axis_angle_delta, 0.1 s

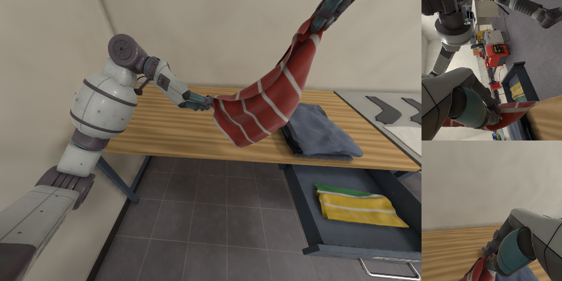R 640 -189 1305, 37 25 -89, 81 -55 19, 0, tips 19 43 154, 31 61 154, 6 64 156. L 660 63 1084, 43 -75 -51, 87 50 0, 0, tips 21 -51 154, 35 -63 155, 5 -63 155. Base. Head 5 45. Camera 235 7 1329, 70 6 -71, 9 -100 0

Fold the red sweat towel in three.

right position: -0.2 -0.1 -0.6; rotation: 0.22 0.95 0.23 1.1; thumb: 0.6 3.4 -1.4; index: -0.3 -2.0 -0.9; middle: 0.1 -1.2 -0.6
left position: -0.4 0.5 0.1; rotation: 0.81 0.45 -0.37 1.0; thumb: 0.3 -3.3 -1.4; index: -0.6 2.0 -0.9; middle: 0.1 0.9 -0.5
base: 0.0 0.0 0.0
